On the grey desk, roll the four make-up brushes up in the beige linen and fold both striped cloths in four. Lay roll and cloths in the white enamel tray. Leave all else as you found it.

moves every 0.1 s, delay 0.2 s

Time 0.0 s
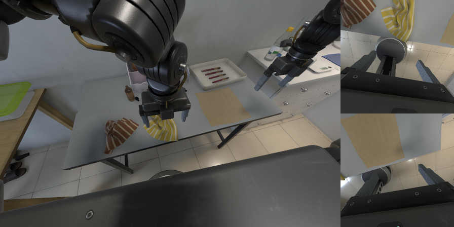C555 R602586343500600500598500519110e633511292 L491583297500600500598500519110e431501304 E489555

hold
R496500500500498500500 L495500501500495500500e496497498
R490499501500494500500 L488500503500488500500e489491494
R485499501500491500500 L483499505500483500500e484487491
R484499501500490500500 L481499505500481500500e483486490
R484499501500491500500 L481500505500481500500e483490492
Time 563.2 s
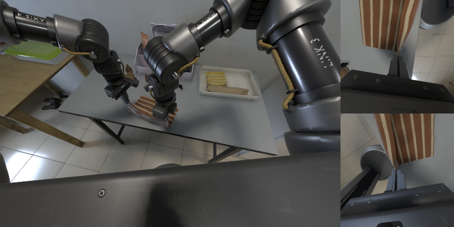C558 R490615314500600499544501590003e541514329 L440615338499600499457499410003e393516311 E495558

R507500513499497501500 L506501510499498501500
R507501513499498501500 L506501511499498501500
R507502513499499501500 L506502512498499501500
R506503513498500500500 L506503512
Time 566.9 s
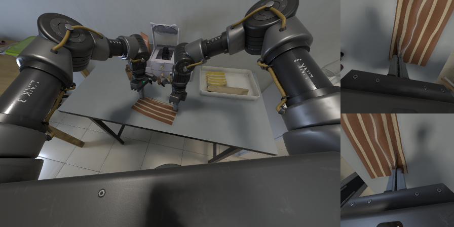C558 R502635341493598484540517590003e557533336 L451635363493599484460483410003e429539324 E495558

hold
hold
R500500500
hold
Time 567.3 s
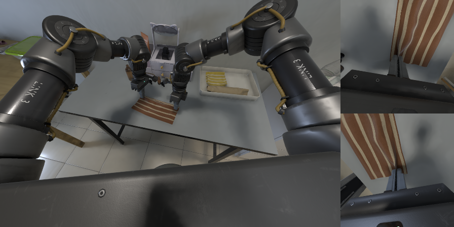C558 R503636343493598484540517590003e557533336 L452636364493599484460483410003e430540325 E495558

hold
R501500501501500500510 L501499501500500500510
R501500503501500500512 L502499503500500500512
R502500504 L502499504501500500500
R502499504501500499518 L501500504501500500510
R502499503 L501500504
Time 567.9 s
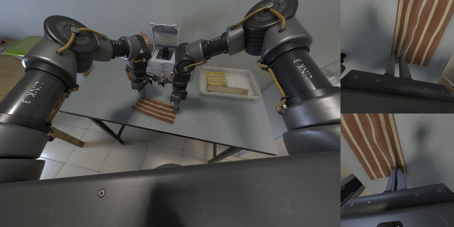C558 R503636344493599485540516590010e558533336 L452636365493599484460483410015e431540325 E495558

R501499503501500499507e497495499 L501500503501500499507
R501500504 L502500503
R501500504501500500507 L502499504501499500507
R502500503 L502500504501500500500
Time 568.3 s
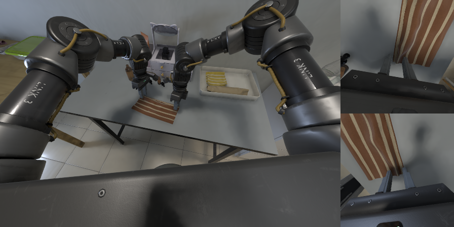C558 R504635345494599486540515590029e557532336 L453636366494599486460485410029e431540325 E495558

R503500503501500500500 L502500503501500500500
R501499503502500499500 L501499502502500499500
R500498502 L500497501e491501501
R500497500502500499500 L500497501502500499500
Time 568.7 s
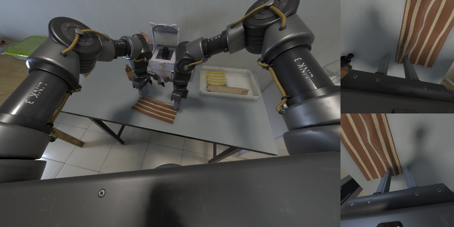C558 R504635347494599487540514591036e557532336 L453636368494599487460486409036e432541325 E495558

R500496500502500499500 L500497500502500499500
R500492500503500499500 L500493500503500499500
R500488500503500499500 L500488500503500499500
R500485499503500498500 L500485500503500498500
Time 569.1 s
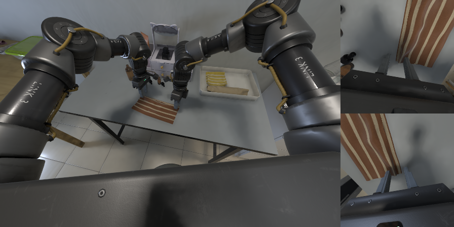C558 R505634347496599490540511591036e556531335 L453634368496599490460489409036e429541325 E495558

R500485499503500498504 L501484499503500498504
R500485500503500499500 L500485500503500499500
R499486500503500499500 L500486500503500499500
R500491500 L500491500
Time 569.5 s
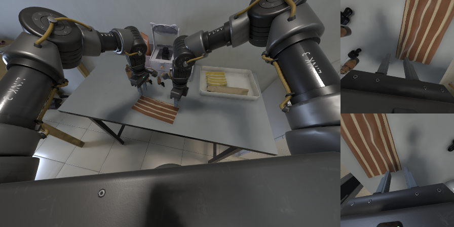C558 R505629347498600495540505591038e556526335 L454629368498600495460494409038e424536324 E495558

hold
hold
hold
hold
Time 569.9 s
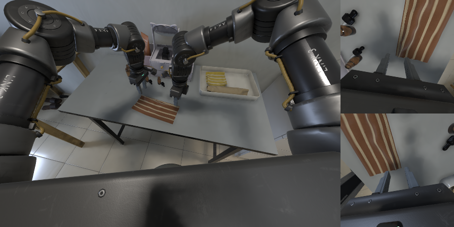C558 R505625347499600497540503591040e556523334 L454626368499600497460497409040e421533323 E495558

hold
hold
hold
R498499503500493500500 L498499488500493500500
R495497506501486500500 L497498476501486500500
